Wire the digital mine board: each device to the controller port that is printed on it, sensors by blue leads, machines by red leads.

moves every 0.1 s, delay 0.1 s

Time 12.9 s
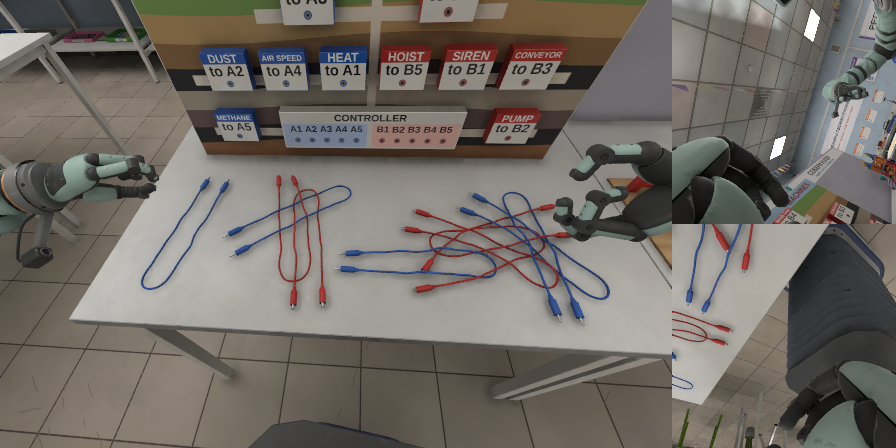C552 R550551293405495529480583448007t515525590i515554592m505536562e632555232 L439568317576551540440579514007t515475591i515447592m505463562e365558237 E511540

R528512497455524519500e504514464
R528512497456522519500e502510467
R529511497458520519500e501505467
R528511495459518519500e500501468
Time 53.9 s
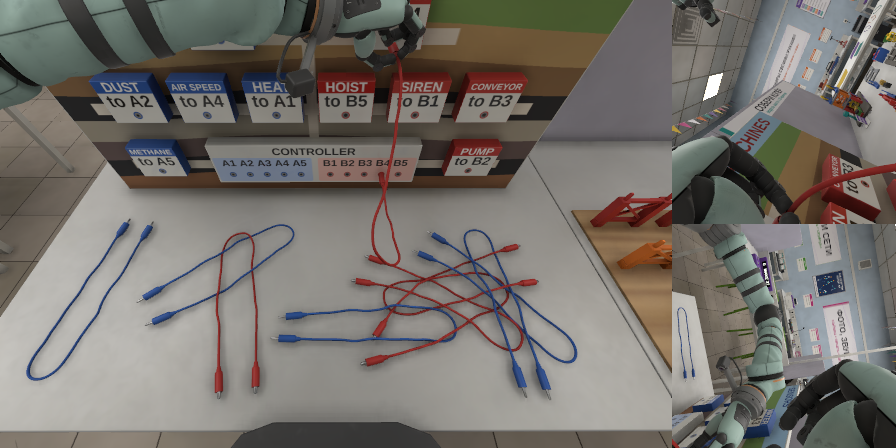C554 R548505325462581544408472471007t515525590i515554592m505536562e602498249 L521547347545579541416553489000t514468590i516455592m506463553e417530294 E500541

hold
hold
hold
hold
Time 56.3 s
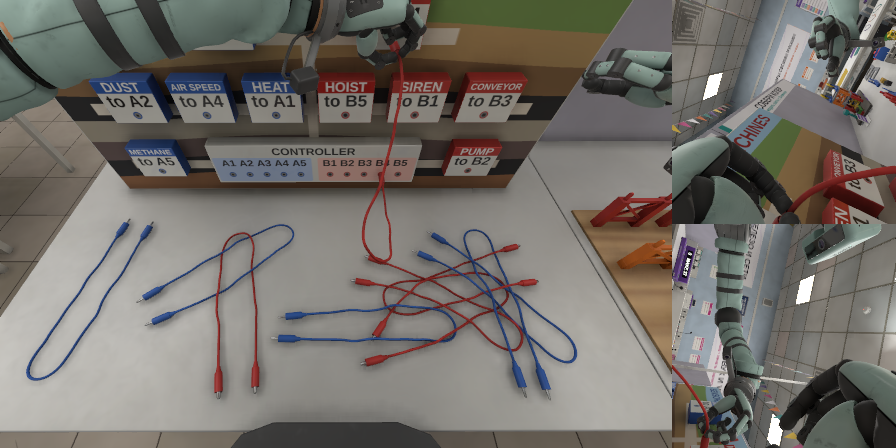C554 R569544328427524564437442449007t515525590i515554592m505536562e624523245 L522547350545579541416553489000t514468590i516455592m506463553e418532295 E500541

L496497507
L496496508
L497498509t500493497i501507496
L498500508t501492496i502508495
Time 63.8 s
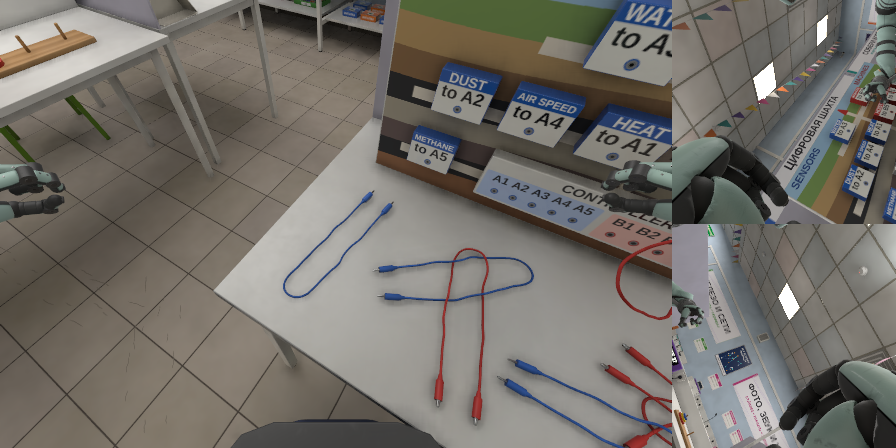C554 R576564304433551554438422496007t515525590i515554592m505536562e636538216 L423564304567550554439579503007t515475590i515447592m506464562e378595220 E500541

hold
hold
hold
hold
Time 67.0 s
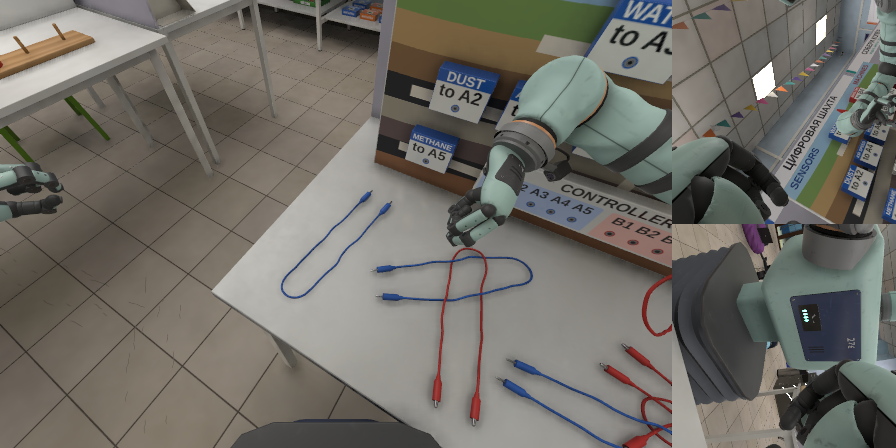C554 R535582302444583495472476407007t515525590i515554592m505536562e613562277 L423564303567550554438579503007t515475590i515447592m506464562e378595220 E500541

R485544519514477498500
R489548517512481499500
R494547513509486499500
R498538508506492500500
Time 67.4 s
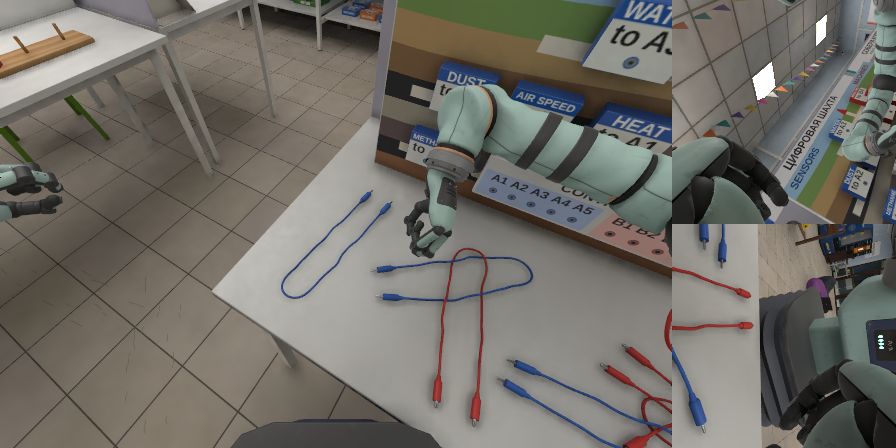C554 R528602310450586492507494400007t515525590i515554592m505536562e599563288 L423564303567550554439579503007t515475590i515447592m506464562e378595220 E500541

R500526503503497500500
R501513500
R501503499
hold
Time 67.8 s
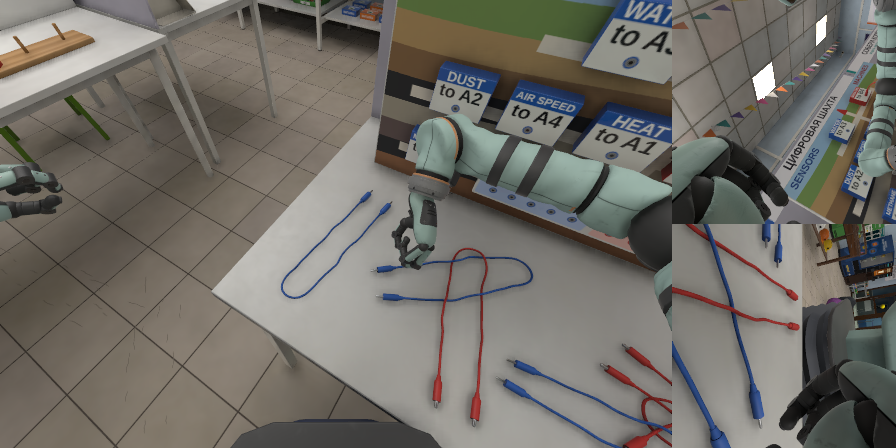C554 R527615313451587492515499401007t515525590i515554592m505536562e595566290 L423564303567550554439579503007t515475590i515447592m506464562e378595219 E500541

hold
hold
hold
hold
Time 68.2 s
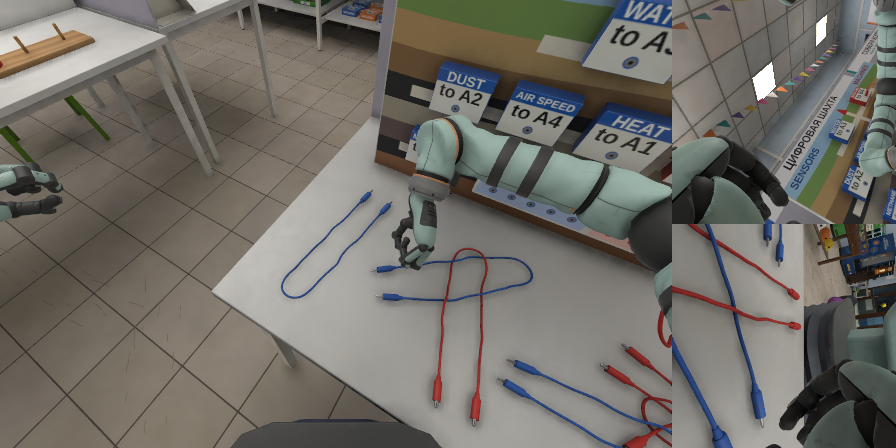C554 R527615313451587492514500401007t515525590i515554592m505536562e595567290 L423564303567550554439579503007t515475590i515447592m506464562e378595220 E500541

R501499499
hold
hold
R501498499
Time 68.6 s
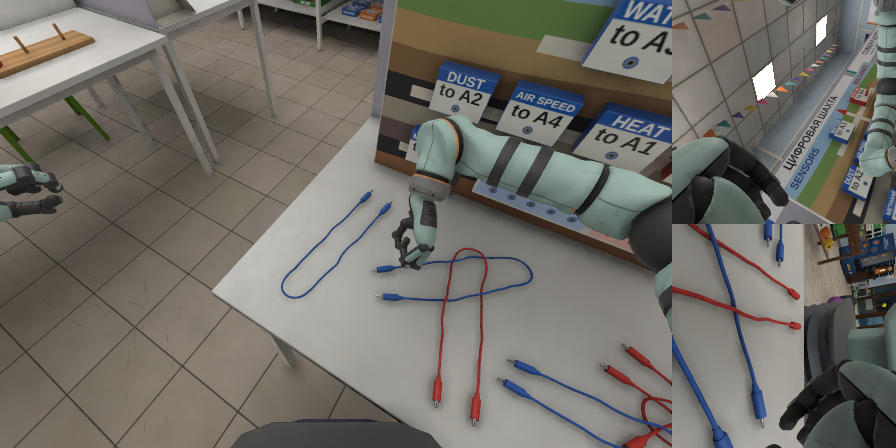C554 R528615313451587493514500401007t515525590i515554592m505536562e595567290 L423564303567550554439579503007t515475590i515447592m506464562e378595220 E500541

R501500499
R501511499
R501523500501499500500
R501525500
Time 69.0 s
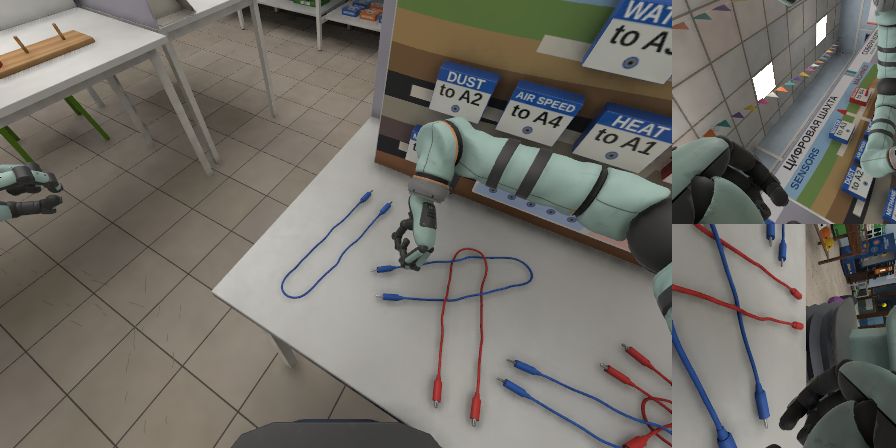C554 R528618313451587493514500401007t515525590i515554592m505536562e595568290 L423564303567550554439579503007t515475590i515447592m506464562e378595220 E500541

R500521499
R501516499500500500500
R501512499
R501507499
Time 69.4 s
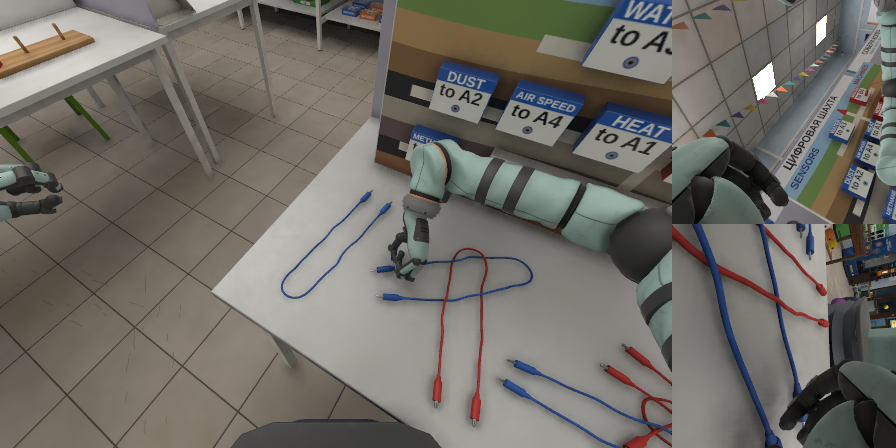C554 R528628313451587492515500401007t515525590i515554592m505536562e592573289 L423564303567550554439579503007t515475590i515447592m506464562e378595220 E500541

hold
R501500499
Rt500502500i500498500
Rt500505500i500495500
hold
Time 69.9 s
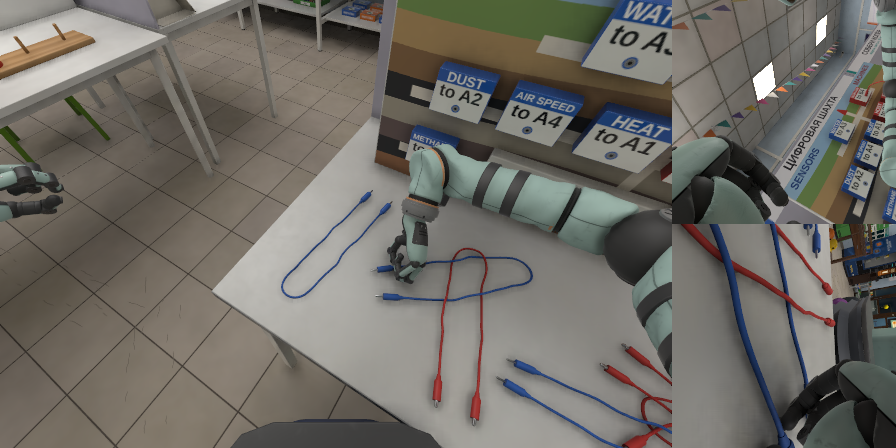C554 R528629313451587492515500401006t515526590i515553591m505536562e592573290 L423564303567550554439579503007t515475590i515447592m506464562e378595220 E500541

hold
Rt500502500i500496500
Ri500496501
Rt500502501i500496501
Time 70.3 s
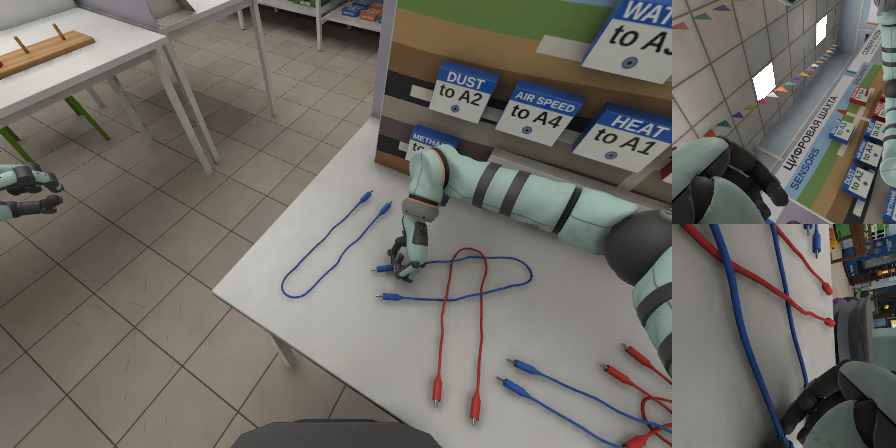C554 R528629313451587492515500401000t515530590i515549591m505536562e592573290 L423564303567550554439579503007t515475590i515447592m506464562e378595220 E500541

Rt500503500i500496500
Rt500501499i500499499
Rt501506497i501494497m500500498
Rt502510495i502490495m500500497
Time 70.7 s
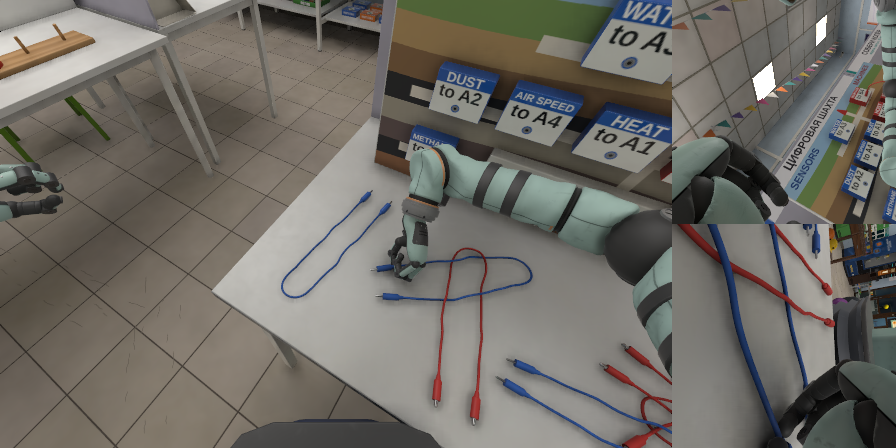C554 R528629313451587492515500401000t514531591i516547591m505536562e592573290 L423564303567550554439579503007t515475590i515447592m506464562e378595220 E500541

Rt502511494i502489494
R501499499m500500497
R501492499
R501483499m500500497
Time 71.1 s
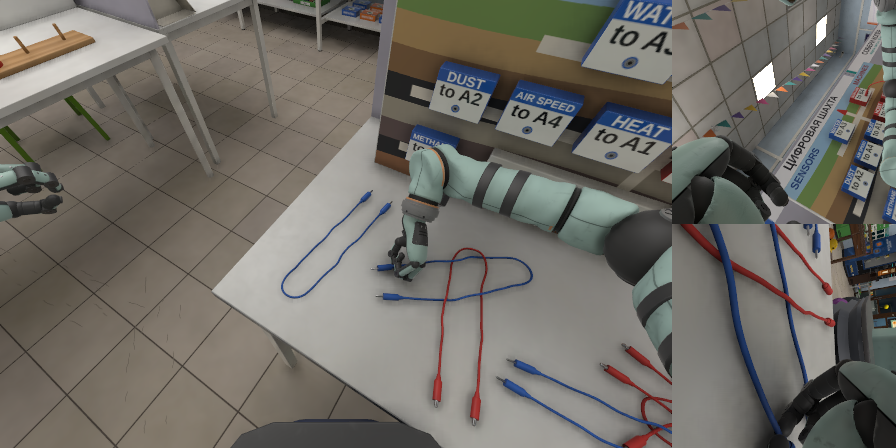C554 R528629313451587492515500401000t515532590i517545591m505536559e592573290 L423564303567550554439579503007t515475590i515447592m506464562e378595220 E500541

R501471499t501507496i501493496
R501462499t500504498i500496498m500500497
R500462499
R500469499t500505497i499495497m500500498
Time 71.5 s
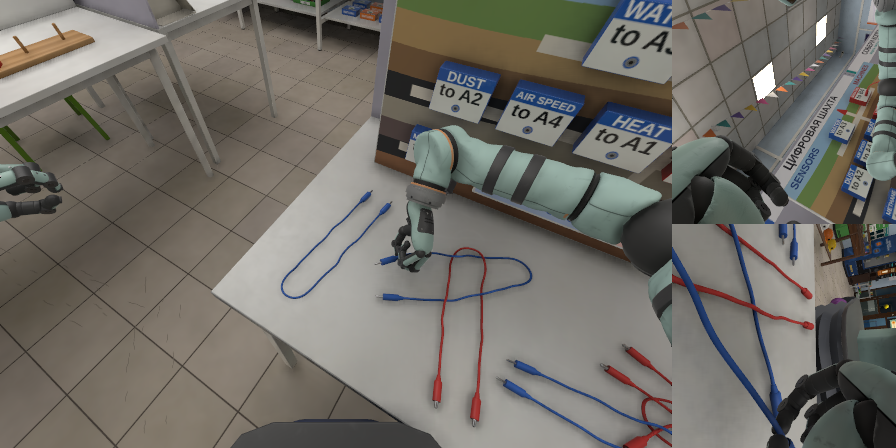C554 R528616313451587493515501401000t515532590i518545591m505536555e595565290 L423564303567550554439579503007t515475590i515447592m506464562e378595220 E500541

R501482498t500504498i499495498m500501498
R501493499
Rm500501499
Rt501505498i501495498
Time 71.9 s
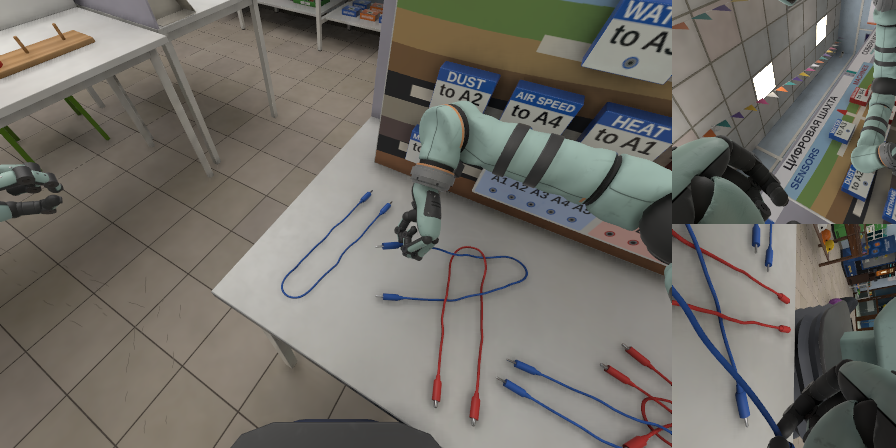C554 R528610313451587493515500401000t514532590i516545591m505537553e595563290 L423564303567550554439579503007t515475590i515447592m506464562e378595220 E500541

hold
hold
hold
hold
hold
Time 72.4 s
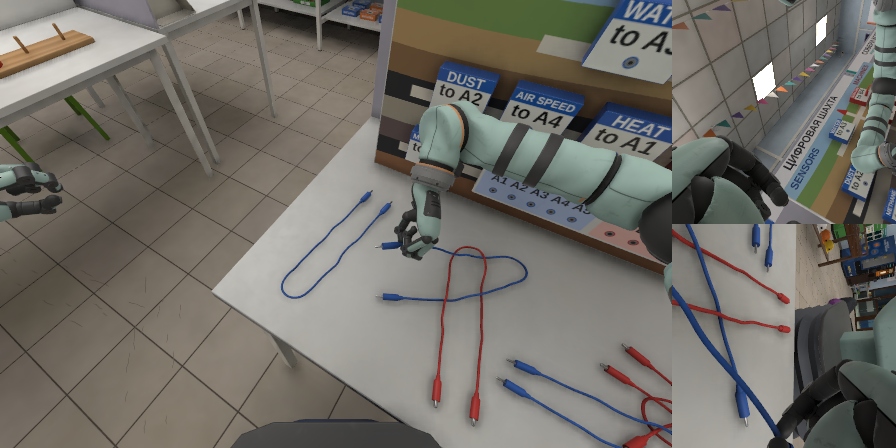C554 R528610313451587492515500401000t514532590i516545592m505538553e595563290 L423564303567550554439579503007t515475590i515447592m506464562e378595220 E500541

R501484501499504500500
R502467504497509500500
R502455505496513500500
R502450507496514500500t501506497i501494497
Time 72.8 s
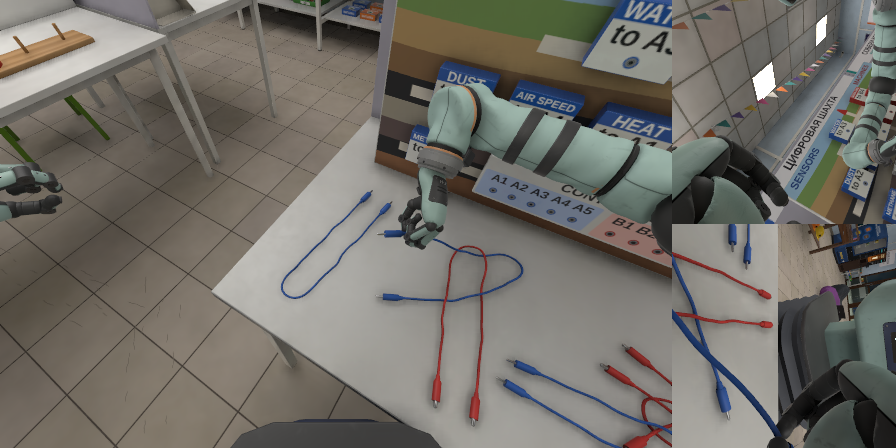C554 R528600315450587495506497400000t514532590i516545592m505538553e597561290 L423564303567550554439579503007t515475590i515447592m506464562e378595220 E500541

R502448507495515501500
R502447507495515501500t501508496i501493496e503487499
R502447507495515501500t501509496e501488500
R501447507495516502500t502510495i502491495
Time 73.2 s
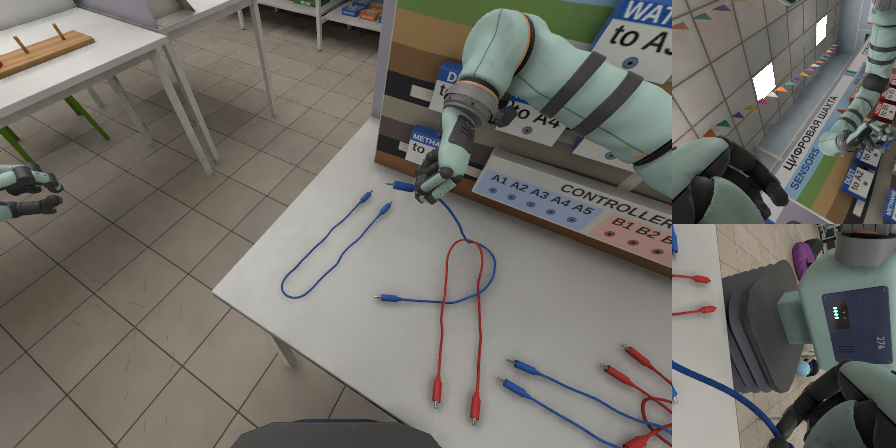C554 R528577319449586500483490402000t514532590i516545592m505538553e599554289 L423564303567550554439579503007t515475590i515447592m506464562e378595220 E500541

R501448506495518502500t502511494i502490494
R502448505494520502500t502512493i502489493
R502447504494521503500
R502447504495521504500i502489493
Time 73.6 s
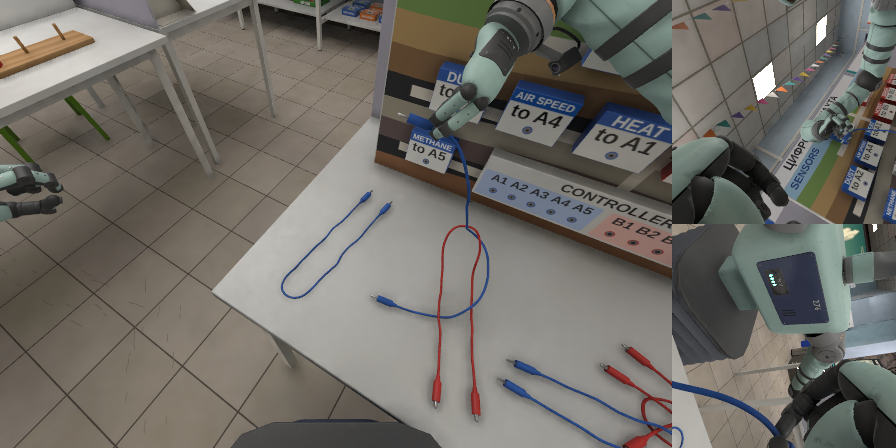C554 R529554322449585508456482412000t515532590i517545592m505538553e600548289 L423564303567550554439579503007t515475590i515447592m506464562e378595220 E500541

R502448504495521504500
R501448504495521505500
R501447504495521506500
R501447504496522506500
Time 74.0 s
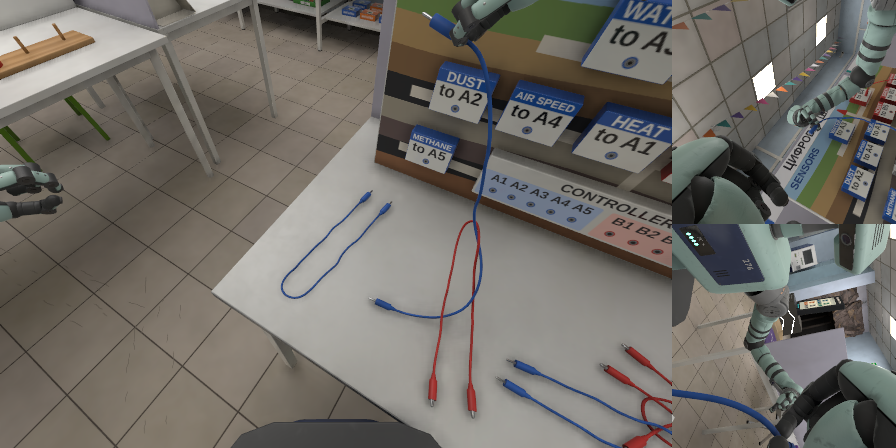C554 R529528325447583519430470435000t514532590i516545592m505538553e602539287 L423564303567550554439579503007t515475590i515447592m506464562e378595220 E500541

R502447504496522506500
R502448504497521506500
R501448503497521506500
R501448503498522506500
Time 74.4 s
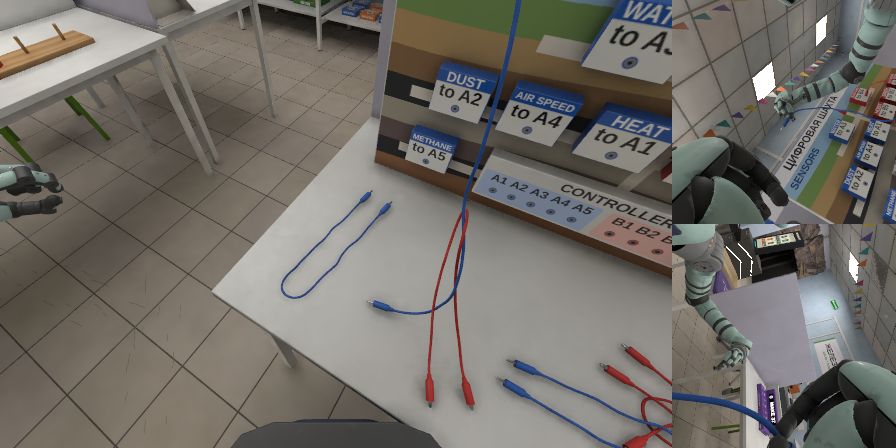C554 R530508328449580531417462460000t514532590i516545592m505538553e602531285 L423564303567550554439579503007t515475590i515447592m506464562e378595220 E500541

R501448504499522507500
R501449505499520507500
R501456508499517506500
R500464511500514504500
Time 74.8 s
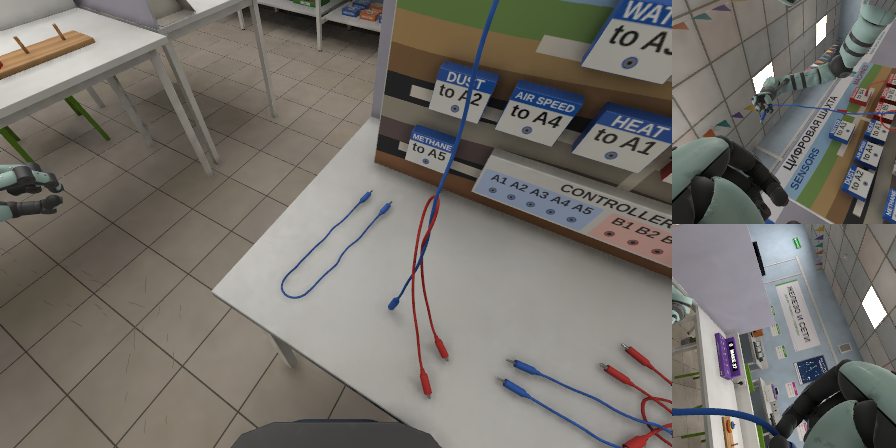C554 R530485331453577544412453488000t514532590i516545592m505538553e600519282 L423564303567550554439579503007t515475590i515447592m506464562e378595220 E500541

R500474513501510503500
R500483512501506502500
R500491507
R501497502500501500500
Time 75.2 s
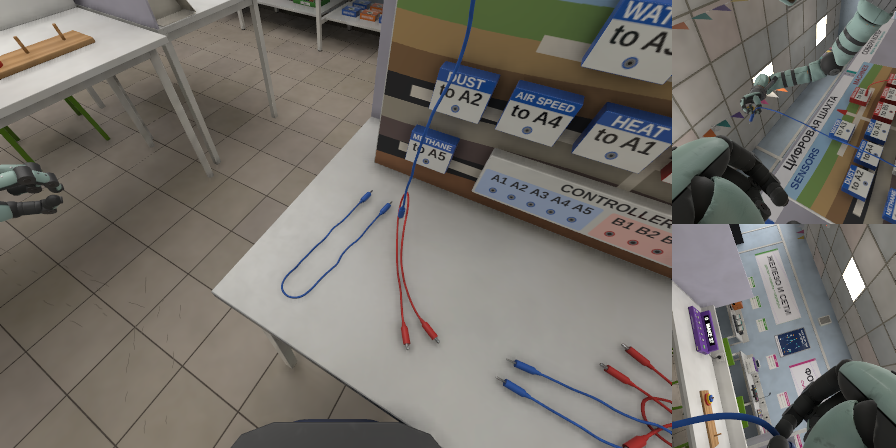C554 R530475337456575550413450499000t514532590i516545592m505538553e594511281 L423564303567550554439579503007t515475590i515447592m506464562e378595220 E500541

hold
R501499498
hold
hold
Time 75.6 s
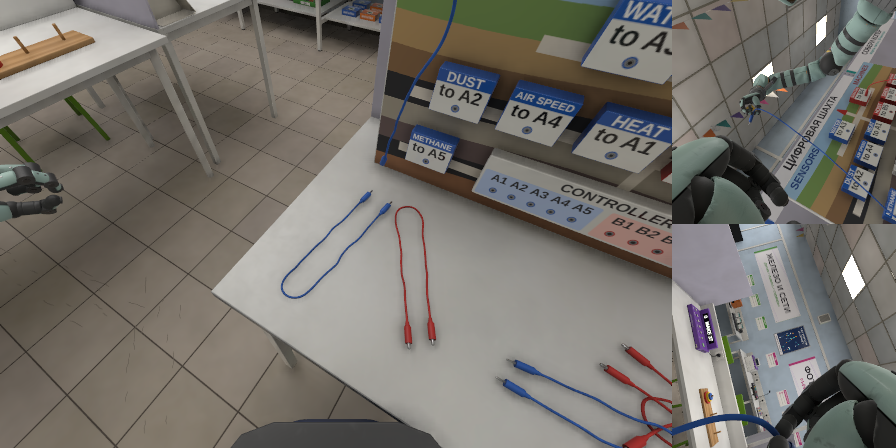C554 R530475337457575550413450500000t514532590i516545592m505538553e593511282 L423564303567550554439579503007t515475590i515447592m506464562e378595220 E500541

hold
hold
hold
hold
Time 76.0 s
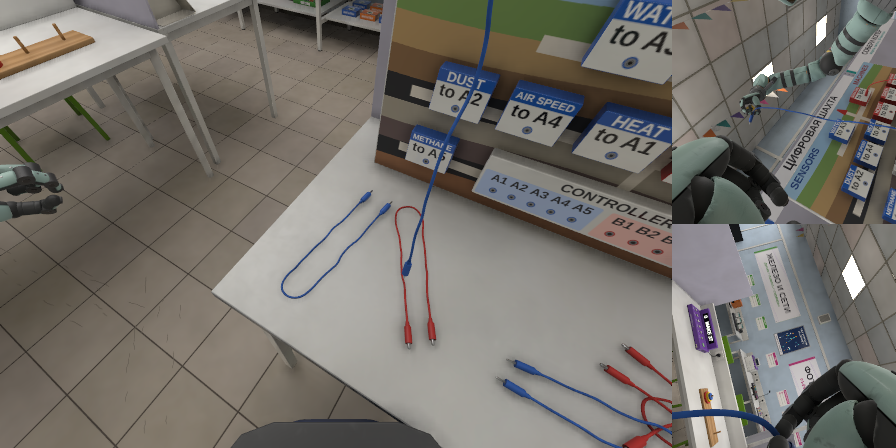C554 R530475337457575550413450500000t514532590i516545592m505538553e593511282 L423564303567550554439579503007t515475590i515447592m506464562e378595220 E500541

hold
hold
hold
hold
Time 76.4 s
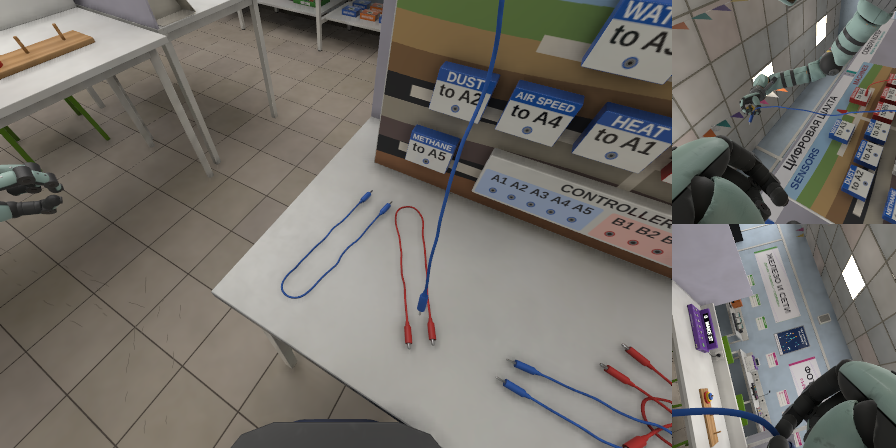C554 R530475337457575550413450500000t514532590i516545592m505538553e593511282 L423564303567550554439579503007t515475590i515447592m506464562e378595220 E500541

hold
hold
hold
hold
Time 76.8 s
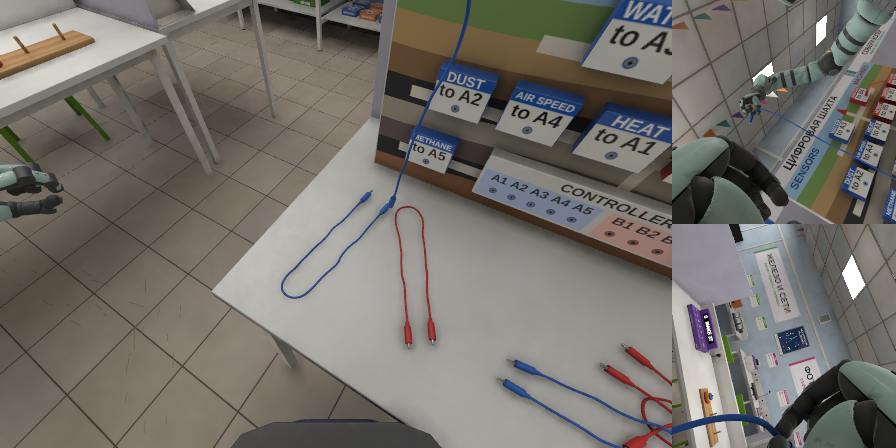C554 R530475337457575550413450500000t514532590i516545592m505538553e593511282 L423564303567550554439579503007t515475590i515447592m506464562e378595220 E500541

hold
hold
hold
hold
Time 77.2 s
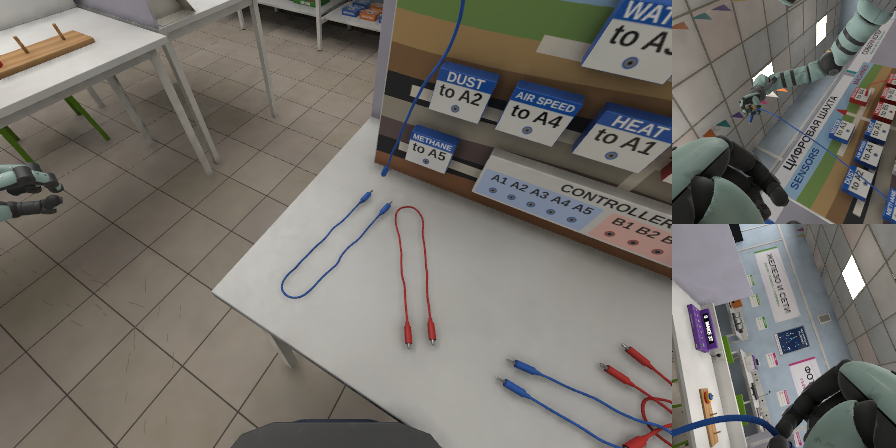C554 R530475337457575550413450500000t514532590i516545592m505538553e593511282 L423564303567550554439579503007t515475590i515447592m506464562e378595220 E500541

hold
hold
hold
hold
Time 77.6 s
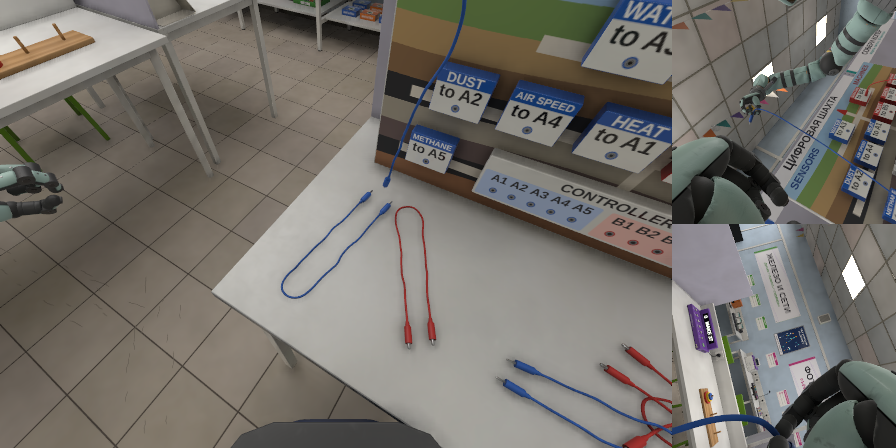C554 R530475337457575550413450500000t514532590i516545592m505538553e593511282 L423564303567550554439579503007t515475590i515447592m506464562e378595220 E500541

hold
hold
hold
hold
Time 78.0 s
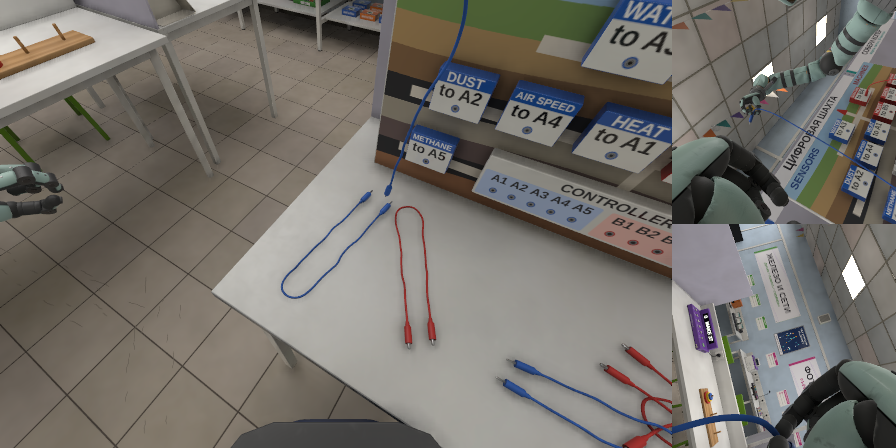C554 R530475337457575550413450500000t514532590i516545592m505538553e593511282 L423564303567550554439579503007t515475590i515447592m506464562e378595220 E500541

hold
hold
hold
hold
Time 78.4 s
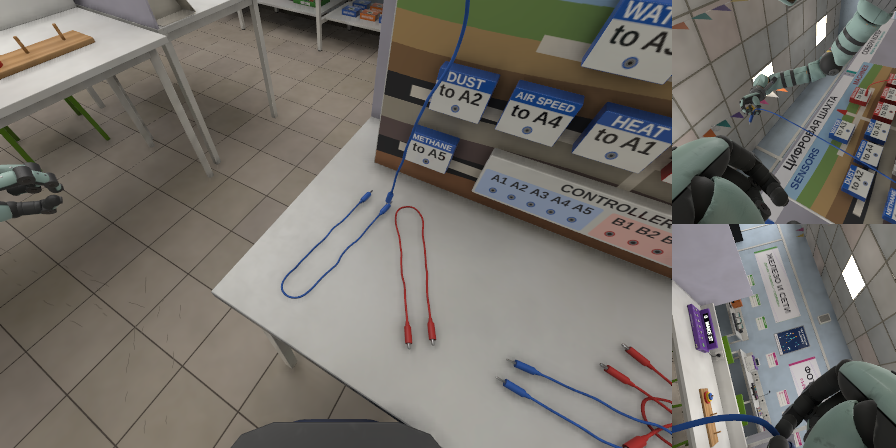C554 R530475337457575550413450500000t514532590i516545592m505538553e593511282 L423564303567550554439579503007t515475590i515447592m506464562e378595220 E500541

hold
hold
hold
hold
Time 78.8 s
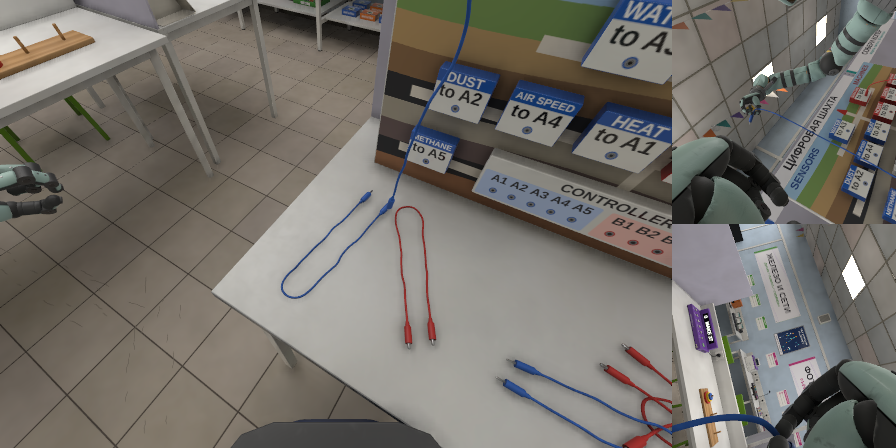C554 R530475337457575550413450500000t514532590i516545592m505538553e593511282 L423564303567550554439579503007t515475590i515447592m506464562e378595220 E500541

hold
hold
hold
hold
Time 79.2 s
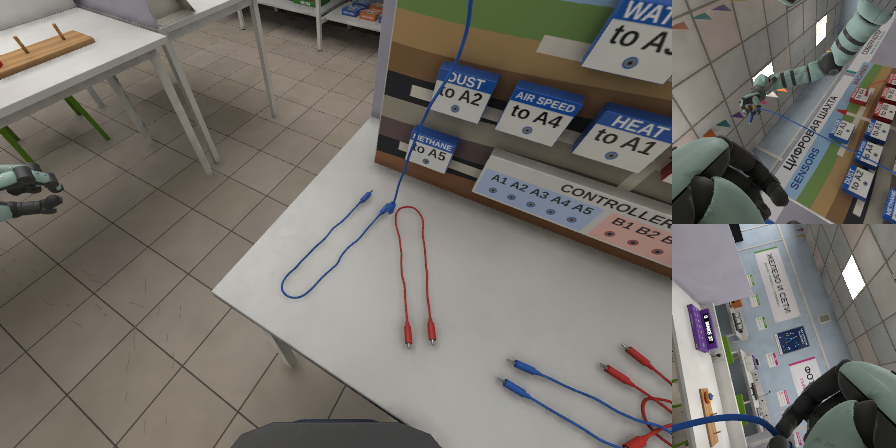C554 R530475337457575550413450500000t514532590i516545592m505538553e593511282 L423564303567550554439579503007t515475590i515447592m506464562e378595220 E500541

hold
hold
hold
hold
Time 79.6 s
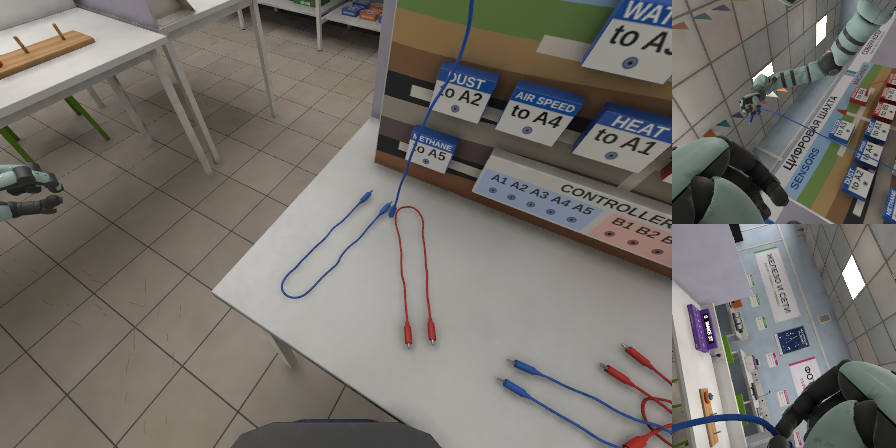C554 R530475337457575550413450500000t514532590i516545592m505538553e593511282 L423564303567550554439579503007t515475590i515447592m506464562e378595220 E500541

hold
hold
hold
hold
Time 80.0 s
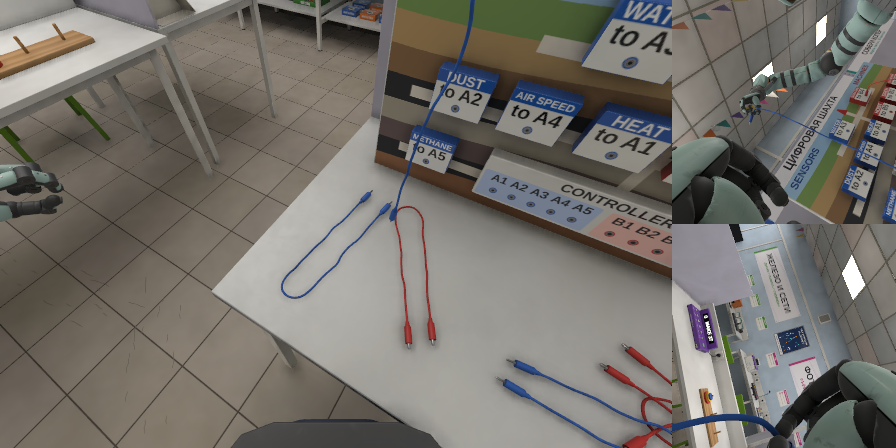C554 R530475337457575550413450500000t514532590i516545592m505538553e593511282 L423564303567550554439579503007t515475590i515447592m506464562e378595220 E500541

hold
R489513494 L505497500499500501500
R477528490499499500500e507524510 L509496502499500502500e501500508
R472537489498498500500 L513495503498499504500e502501513
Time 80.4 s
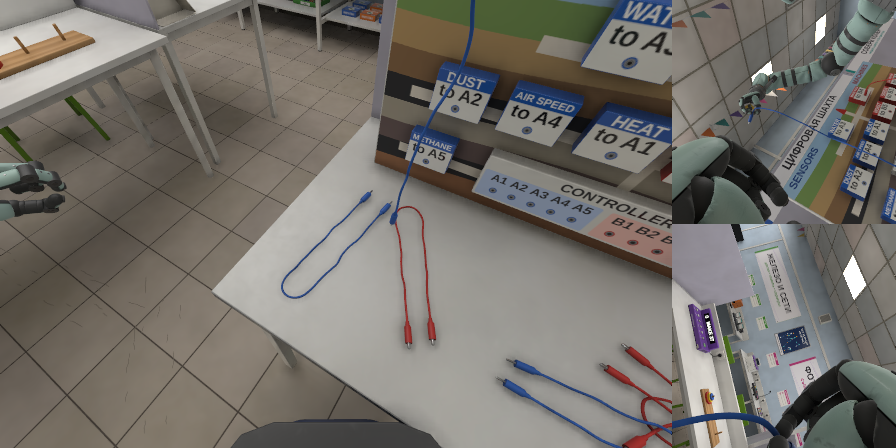C554 R524482335457575549413450500000t514532590i516545592m505538553e595516284 L425564304566552554437578502007t515475590i515447592m506464562e378595221 E500541

R469543488497498500500 L517494504497499505500
R469546486495497500500 L519493505496499505500
R470546485494496501500 L520492505496499505500
R470546485493496501500 L521493505495499505500
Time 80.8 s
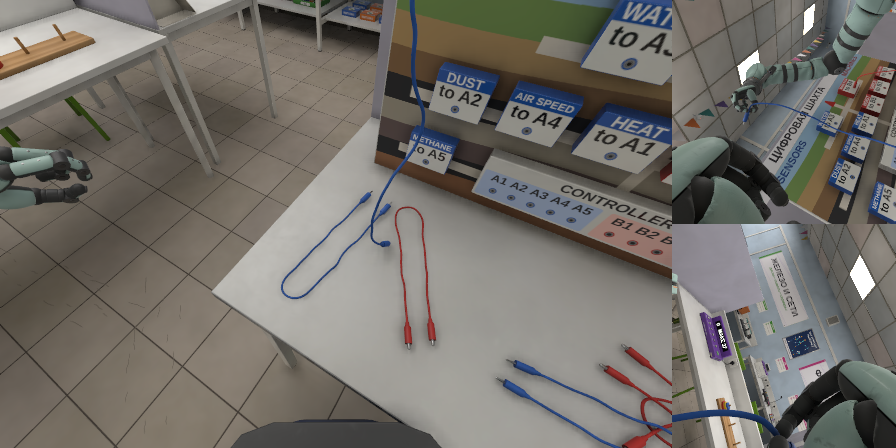C554 R512500330455578544413450500000t514532590i516545592m505538553e597525286 L431562306562559552432573497007t515475590i515447592m506464562e376592225 E500541

R470546485492495500500 L521493506495499506500
R471546486491495500500 L520492506495499505500
R474548486491495500500 L521492506495498505500
R484549485490496500500 L521493506495498505500
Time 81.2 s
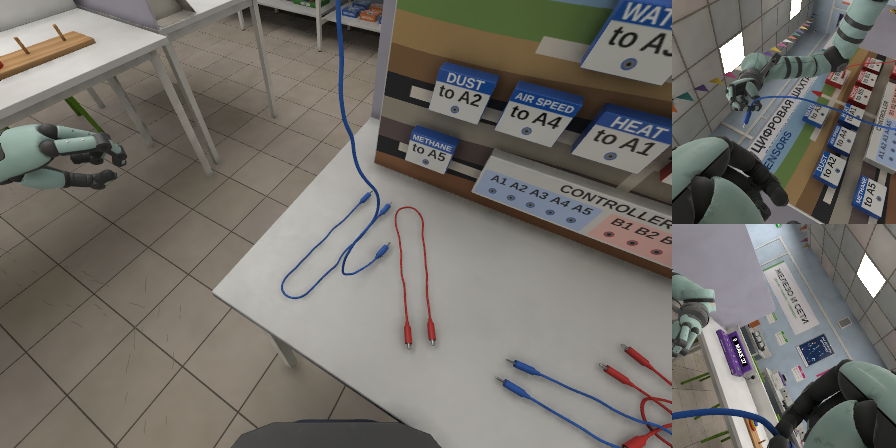C554 R498522324452582531414450500000t514532590i516545592m505538553e595537290 L440560310556568547427567491007t515475590i515447592m506464562e372583231 E500541

R497549484489498500500 L522493505494499505500
R519544484490501501500 L522492505494498504500
R537538484491503501500 L522492506494498504500
R546534485493505501500 L522492506494498504500
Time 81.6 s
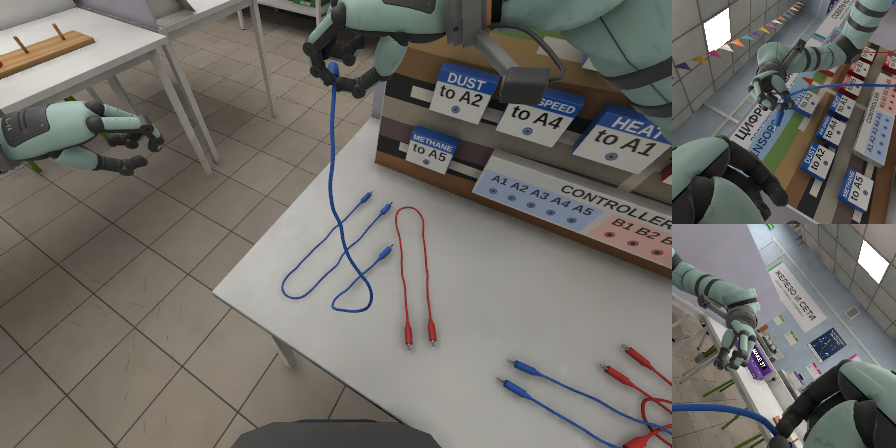C554 R501543317451585518414449507000t514532590i516545592m505538553e601550289 L450557312550576542422561482007t515475590i515447592m506464562e370570239 E500541

R548532486494506501500 L521492506494498504500
R548531486496508501500 L520493505494498504500
R548531486498509500500 L519493506494497504500
R548531485500510500500 L519492506493497504500
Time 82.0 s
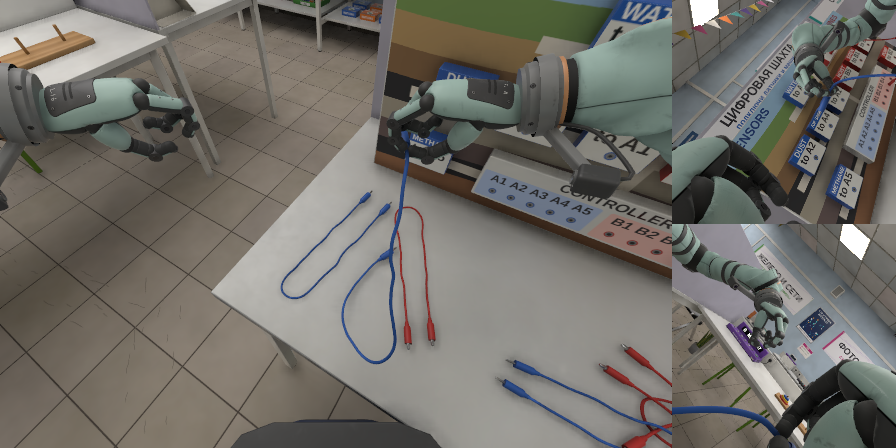C554 R524560310451586518417448522000t514532590i516545592m505538553e623561264 L459555316542584535419552473007t515475590i515447592m506464562e370554250 E500541

R549531485502511499500 L520492506493497503500
R548532485504512498500e524499434 L521492506493497503500
R547532485505513498500e517504433 L521492506493497503500
R547531485506514497500e510512433 L520493507493497503500
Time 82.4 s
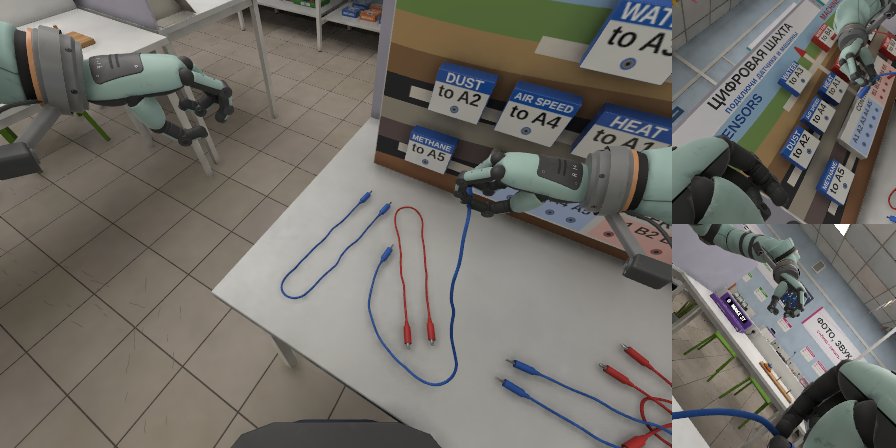C554 R542573305455585529421448533000t514532590i516545592m505538553e633561242 L467553319537589527418545465007t515475590i515447592m506464562e374550259 E500541

R548531485507514496500 L520493507493497503500
R548532486507515496500 L520493506493497502500
R548532488507515496500 L519493506493497502500
R547532495507514495500 L518493506493497502500
